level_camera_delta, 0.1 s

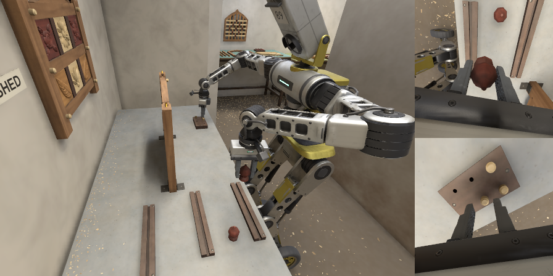R -12 620 1311, -2 100 1, 14 -1 99, 32. L 137 473 545, 0 100 0, -100 0 -3, 37. Base. Camera 695, 1 53 85, 100 -3 0

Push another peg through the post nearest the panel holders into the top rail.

R502501501499500498500 L500500500500500500490 B500500500
